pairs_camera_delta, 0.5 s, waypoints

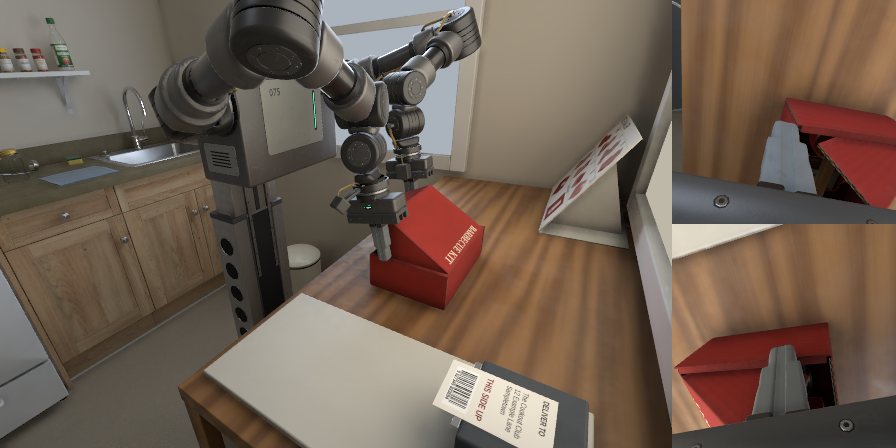R 98 59 675, 22 93 30, -78 -2 62, 0. L 203 -54 885, 17 93 32, 79 6 -60, 0. Base. Camera 431, -5 -91 -42

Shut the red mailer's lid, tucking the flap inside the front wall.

R: position x=-2 y=+11 z=+7 rotation rx=-0.1 ry=+0.0 rz=+0.1 grip=+1 | L: position x=-79 y=-14 z=-43 rotation rx=+10.4 ry=-6.3 rz=+12.6 grip=+1 | base forward=+0 left=+0 turn_left=+0.0
